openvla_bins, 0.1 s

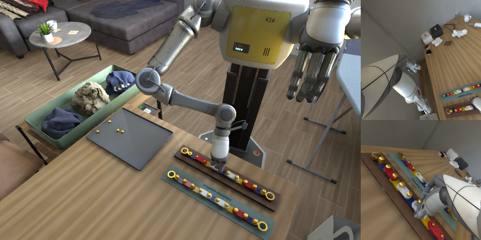R 168 197 945, 1 71 71, -23 69 -69, 2, tips 18 39 122, 18 66 124, 7 49 67, -11 46 60. L 256 -93 488, 1 71 71, 37 -66 65, 104, tips 9 10 133, 25 -112 135, 6 -113 135, -11 -113 131. Base. Camera 863, -1 -71 -71

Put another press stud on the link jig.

128 130 130 128 128 128 0 128 128 128 128 128 128 128 128 128 128 128 128 128 128 128 128 128 128 255 128 128 128 128 128 128 128 128 128 128 128 128 128 128 128
